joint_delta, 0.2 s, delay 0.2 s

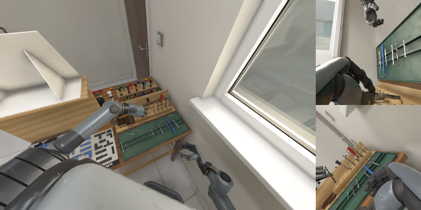R joints -22 29 -31 99 -59 30 155, 363 -19 58, -9 98 -18, 99 6 -16, 30, tips 17 23 123, 26 70 125, 6 70 124, -15 70 121. L joints -16 49 -1 125 82 -45 -94, 497 258 119, 71 -8 -70, -1 99 -13, 0, tips 16 -39 123, 24 -55 124, 6 -44 64, -13 -42 57. Torso joints 697. Base. Head 20 48. Camera 124 27 666, 63 23 -74, 34 -94 0

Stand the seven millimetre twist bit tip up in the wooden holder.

R500500500500500500500501t500500500i500500500m500500500r500500500 L486331460459381713506500t503491497i499508497m500500500r500500500 B500500500
